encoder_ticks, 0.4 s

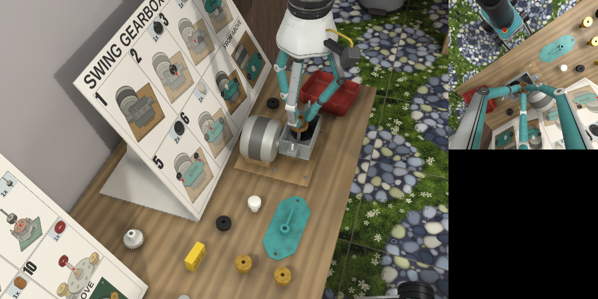R joints 118 48 -105 120 -77 84 -131, 417 -129 104, 0 0 -100, 94 34 0, 9, tips 0 -11 199, 9 6 199, -9 5 199. Torso joints 263. Camera 371 425 648, 21 -63 -75, -97 -24 -6
3392,2596,854,3409,1168,3009,562,9,0,-11,199,9,6,199,-9,5,199,263

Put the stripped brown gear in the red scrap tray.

3446,2655,861,3422,1209,3054,522,0,0,-4,196,-1,0,195,-1,0,195,261
